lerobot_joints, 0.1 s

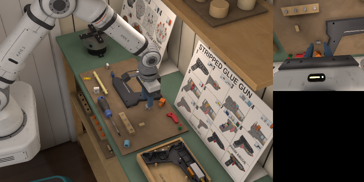R joints 2 36 104 0 41 -12, 594 -17 56, 0 1 -100, -16 99 1, 34. Torso joints 520. Base. Camera 290 -936 1035, 20 69 -69, 96 -27 0
{"j1.pos": 2.0, "j2.pos": 35.5, "j3.pos": 103.6, "j4.pos": 0.5, "j5.pos": 40.8, "j6.pos": -11.6, "grip.pos": 31, "t1.pos": 520.0, "forward.pos": 0.0, "left.pos": 0.0, "turn_left.pos": 0.0}

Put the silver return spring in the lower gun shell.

{"j1.pos": 1.9, "j2.pos": 37.3, "j3.pos": 103.6, "j4.pos": -0.2, "j5.pos": 39.2, "j6.pos": -11.0, "grip.pos": 31, "t1.pos": 520.0, "forward.pos": 0.0, "left.pos": 0.0, "turn_left.pos": 0.0}
